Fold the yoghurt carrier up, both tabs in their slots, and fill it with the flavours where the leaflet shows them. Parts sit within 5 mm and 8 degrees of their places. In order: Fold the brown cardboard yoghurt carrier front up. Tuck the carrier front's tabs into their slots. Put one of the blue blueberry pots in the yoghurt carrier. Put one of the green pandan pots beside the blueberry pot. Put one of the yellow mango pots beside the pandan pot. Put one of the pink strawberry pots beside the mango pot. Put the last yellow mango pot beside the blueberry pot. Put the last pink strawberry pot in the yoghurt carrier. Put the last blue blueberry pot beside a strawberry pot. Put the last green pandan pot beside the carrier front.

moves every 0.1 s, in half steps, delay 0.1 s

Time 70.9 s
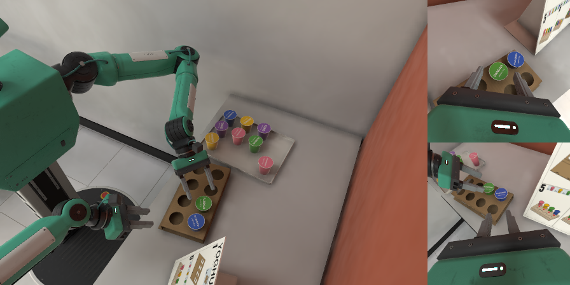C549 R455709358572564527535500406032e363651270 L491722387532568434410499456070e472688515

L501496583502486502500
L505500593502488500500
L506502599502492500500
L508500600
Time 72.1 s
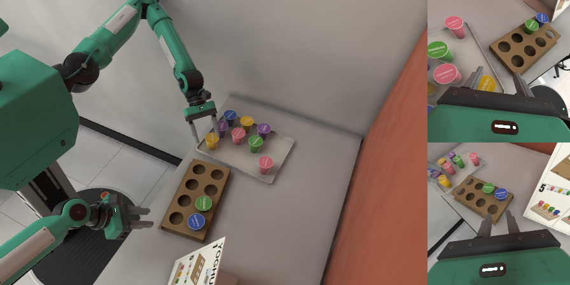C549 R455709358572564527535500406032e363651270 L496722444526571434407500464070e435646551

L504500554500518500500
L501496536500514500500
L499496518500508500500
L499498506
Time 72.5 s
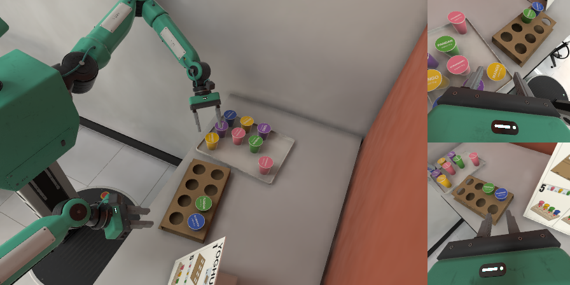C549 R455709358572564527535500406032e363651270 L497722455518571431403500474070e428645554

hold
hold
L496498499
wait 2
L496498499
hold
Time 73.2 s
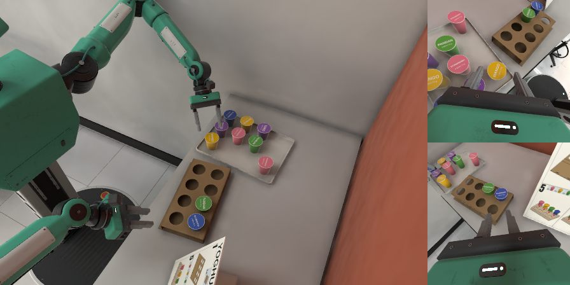C549 R455709358572564527535500406032e363651270 L497723455517571431403499475070e428645554

hold
hold
L497504496
L499512492
L501524486
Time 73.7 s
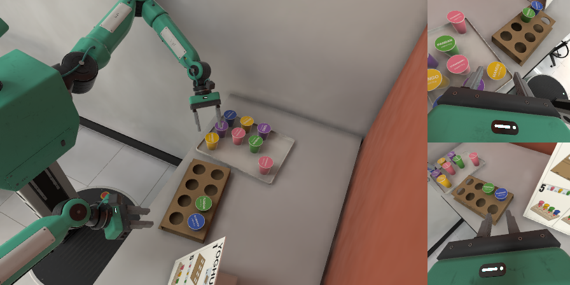C549 R455709358572564527535500406032e363651270 L497723455517571431403499475070e428646554

L505534481
L505536481
L503530483500500500479
L500518488
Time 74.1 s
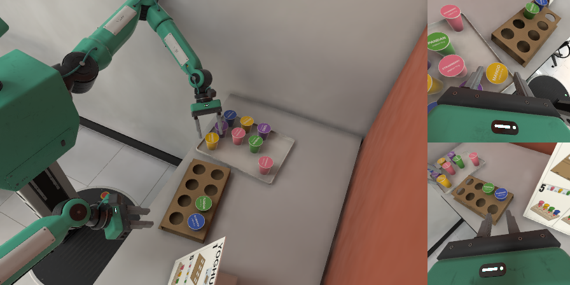C549 R455709358572564527535500406032e363651270 L498730451517571431403499475070e434649552

L499506492
L497504496
hold
L498504498500500500496
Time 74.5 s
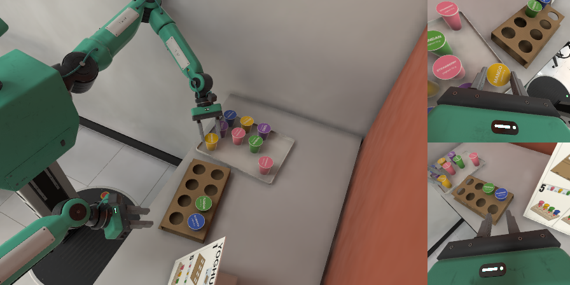C549 R455709358572564527535500406032e363651270 L499732450517570431403499475053e436650551

hold
hold
L498504498502500500500
hold
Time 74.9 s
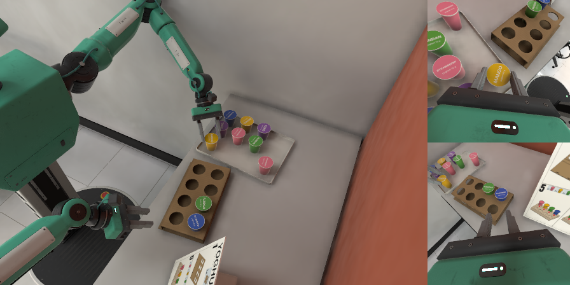C549 R455709358572564527535500406032e363651270 L499732450517570431403499475053e436650551

hold
L498490498
L498476498
L497450496
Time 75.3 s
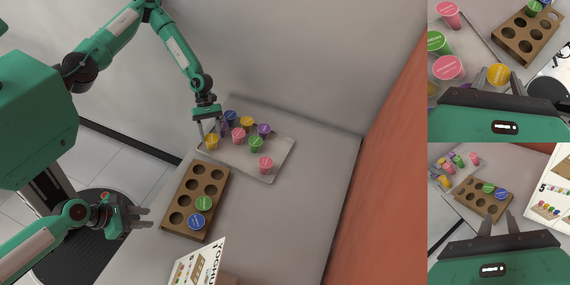C549 R455709358572564527535500406032e363651270 L499732450517571431403499475053e436650551

L496434491
L497434472500496500500
L497446450500492500500
L499464427500488500500
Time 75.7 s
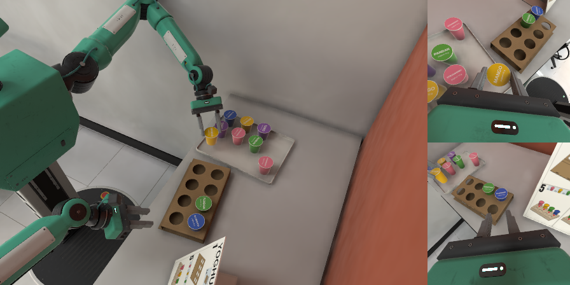C549 R455709358572564527535500406032e363651270 L499720447518571432403500474053e434647552

L500474413498486498500
L499480405498486498500
L499484405500486500500
L498488401500486500500
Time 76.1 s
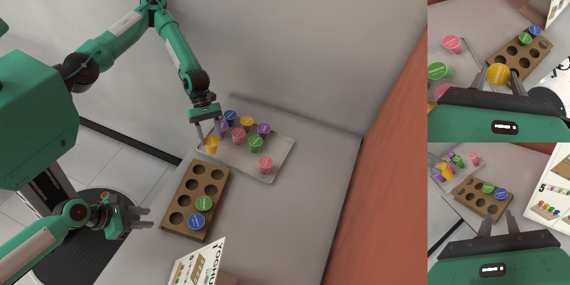C549 R455709357572564527535500406032e363651270 L499715430524571433406500465053e444655547

L499492403498488500500e576576435
L495496405498492500500
L494496412500494498500
L491506428500498500500
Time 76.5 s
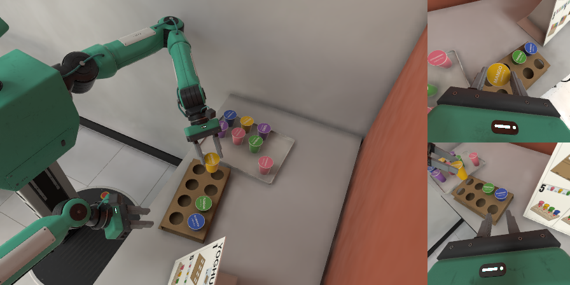C549 R455709358572564527535500406032e363651270 L500713408529571435409499458053e460671534

L490512447500502500500
L490518467
L493518483500502498500
L495510495
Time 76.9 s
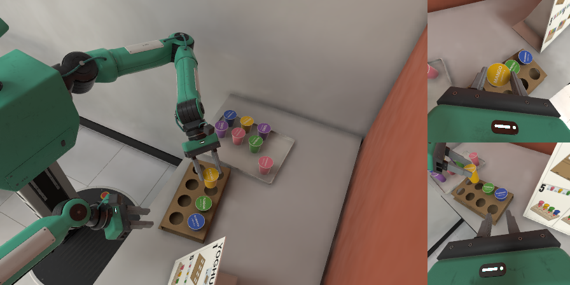C549 R455709357572564527535500406032e363651270 L498716396529571436409499458053e468680524

L496502499500502500500
hold
L498498500
hold
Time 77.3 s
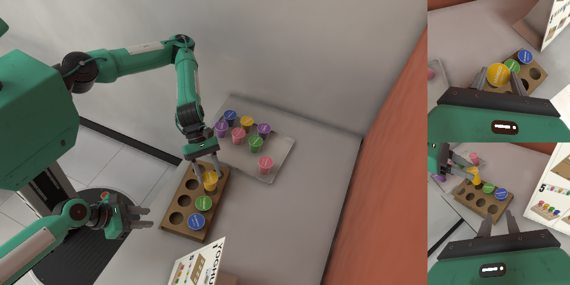C549 R455709358572564527535500406032e363651270 L498718396529571435409499459053e468681523

L498504500
L496512501
L494524503
L494532503
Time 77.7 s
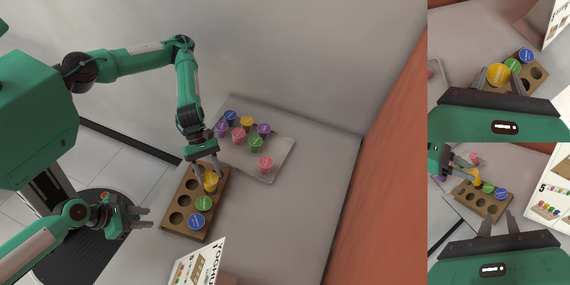C549 R455709358572564527535500406032e363651270 L498719396529571435409499459053e468681523

L496538503
L496540501
L498536500
L498530500500500500510
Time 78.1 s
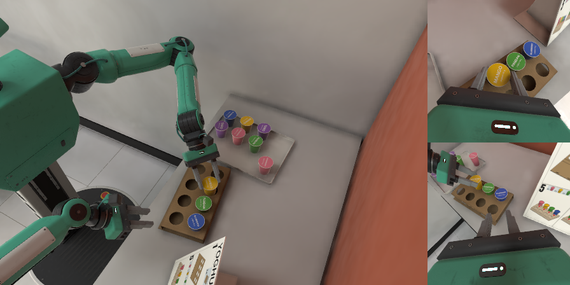C549 R455709358572564527535500406032e363651270 L498728396529571435409499459053e467683524

L498518500500500500508
L496508499
L496502499
hold
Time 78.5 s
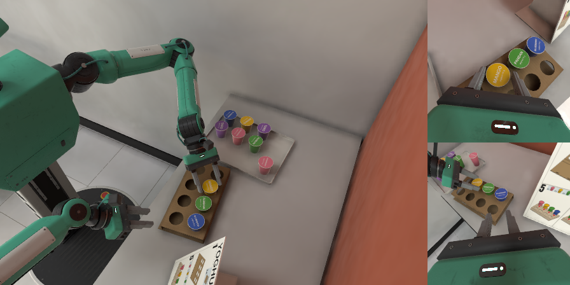C549 R455709358572564527535500406032e363651270 L498733396529571435409499459061e467685524

hold
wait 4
L496488503
L495476507
L494458513
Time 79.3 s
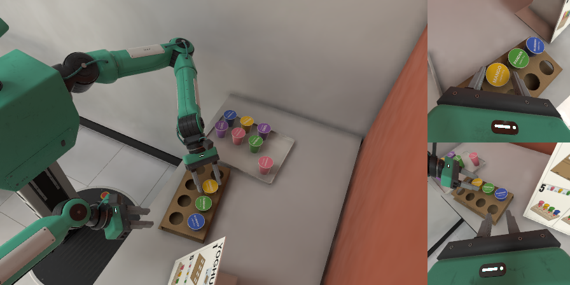C549 R455709358572564527535500406032e363651270 L497731397528571435409499459061e466685524

L496446521500498500503
L512448530500496498500
L533458539500492498503
L560474542498488498500
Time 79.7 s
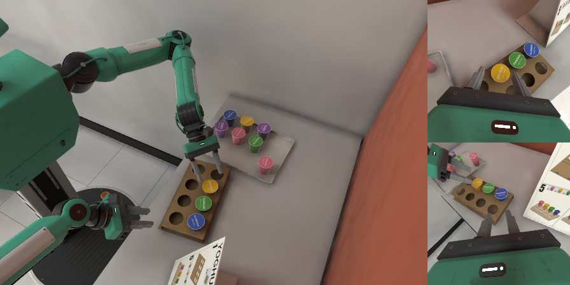C549 R455709358572564527535500406032e363651270 L499722402530570436410500457066e464679528

L581486544498486498504
L590496547498486498500
L592498546496484499500
L592504546497484496500
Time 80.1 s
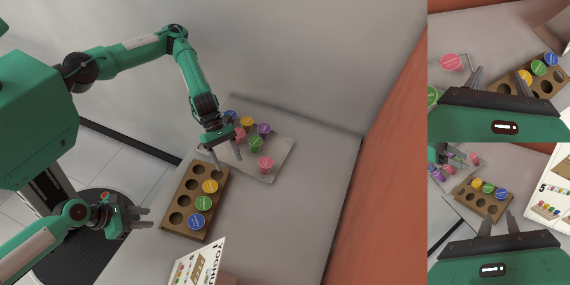C549 R455709358572564527535500406032e363651270 L517719412537569438415500448070e462675532

L589506545497484496500
L585508543498484498500e505498495
L579508541498486498500
L559506532497490496500
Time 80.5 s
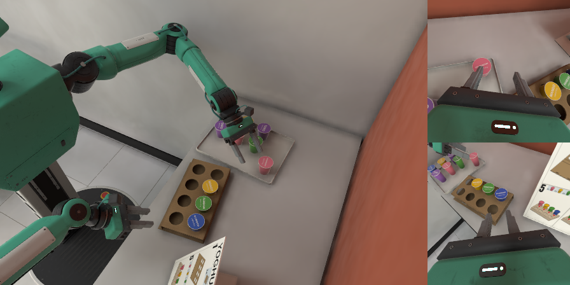C549 R455709358572564527535500406032e363651270 L536721422545567441421499439070e461674533

L536504520500492498500
L516500509
L504496501
L498496500
